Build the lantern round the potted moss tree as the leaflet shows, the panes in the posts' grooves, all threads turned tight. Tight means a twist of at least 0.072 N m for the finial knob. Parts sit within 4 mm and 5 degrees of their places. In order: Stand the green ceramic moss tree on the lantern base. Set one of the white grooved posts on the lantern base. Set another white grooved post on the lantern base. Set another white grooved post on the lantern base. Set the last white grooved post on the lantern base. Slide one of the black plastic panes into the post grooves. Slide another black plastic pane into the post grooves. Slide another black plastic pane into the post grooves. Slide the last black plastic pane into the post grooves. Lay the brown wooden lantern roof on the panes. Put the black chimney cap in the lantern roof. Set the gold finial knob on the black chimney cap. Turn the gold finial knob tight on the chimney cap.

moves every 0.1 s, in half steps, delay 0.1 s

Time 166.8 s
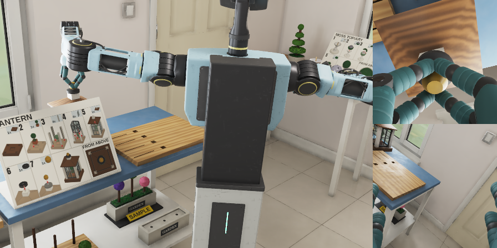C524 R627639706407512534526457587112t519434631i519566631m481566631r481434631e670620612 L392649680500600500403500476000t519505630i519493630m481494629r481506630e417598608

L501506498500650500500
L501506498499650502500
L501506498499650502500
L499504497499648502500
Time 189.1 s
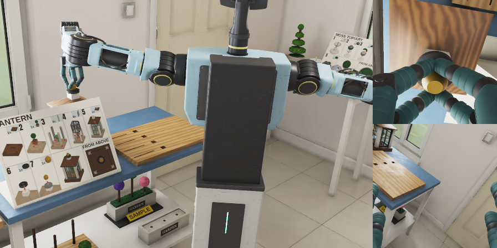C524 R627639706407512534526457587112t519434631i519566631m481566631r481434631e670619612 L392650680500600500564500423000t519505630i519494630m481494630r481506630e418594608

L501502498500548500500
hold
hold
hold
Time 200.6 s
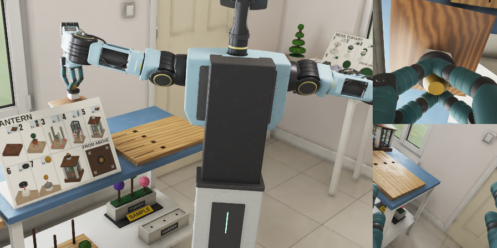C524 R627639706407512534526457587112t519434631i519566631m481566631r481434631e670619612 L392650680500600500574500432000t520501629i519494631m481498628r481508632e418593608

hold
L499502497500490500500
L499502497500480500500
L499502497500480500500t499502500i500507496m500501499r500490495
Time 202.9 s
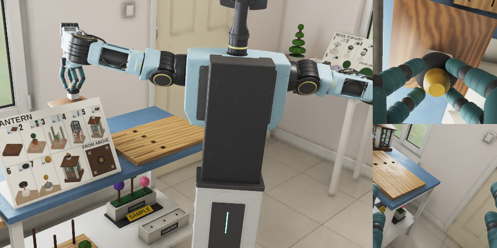C524 R627639706407512534526457587112t519434631i519566631m481566631r481434631e670619612 L392651680500600500579500439020t519519631i519482631m481482631r481518631e418593608

L506452496t500506500i500493500m500494500r500507500
L530428494508500507500t500515500i500485500m500485500r500515500
L558422492516500514500m500486500
L595432486526500522500t500509500
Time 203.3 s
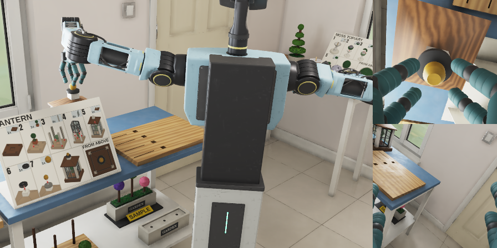C524 R627639706407513534526457587112t519434631i519566631m481566631r481434631e670619612 L395642680496600503579505439042t519530631i519471631m481471631r481529631e419589604

L618448479533500527500
L630464477537500528500
L630474477537500526500
L609480480530500522500
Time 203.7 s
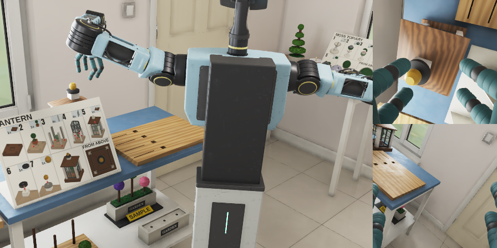C524 R627639706407512534526457587112t519434631i519566631m481566631r481434631e670620612 L413634678479595522576530443049t519533631i519467631m481467631r481533631e426578589

L584486486524500515500
L552492491514502509500
hold
L510498497
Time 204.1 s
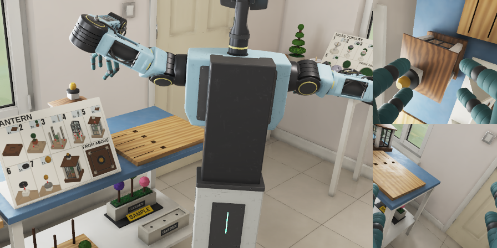C524 R627639706407512534526457587112t519434631i519566631m481566631r481434631e670620612 L424632676472591531573541446049t519533631i519467631m481467631r481533631e429575584

L503500497501500498500
hold
hold
L499498497
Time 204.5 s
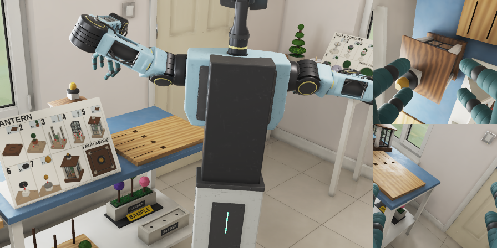C524 R627639706407512534526457587112t519434631i519566631m481566631r481434631e670620612 L425632676473591531574541446049t519533631i519467631m481467631r481533631e429575583

hold
hold
hold
hold
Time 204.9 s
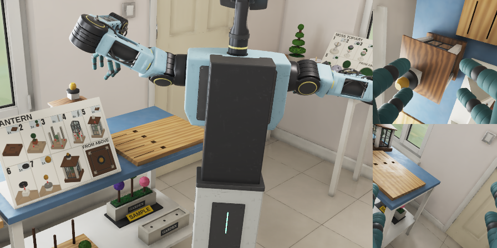C524 R627639706407512534526457587112t519434631i519566631m481566631r481434631e670620612 L424632676473591531574541446049t519533631i519467631m481467631r481533631e429575583

hold
hold
hold
hold
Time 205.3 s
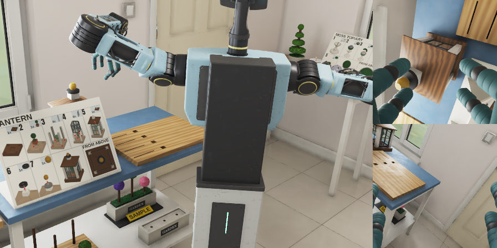C524 R627639706407512534526457587112t519434631i519566631m481566631r481434631e670620612 L424632676473591531574541446049t519533631i519467631m481467631r481533631e429575583

done
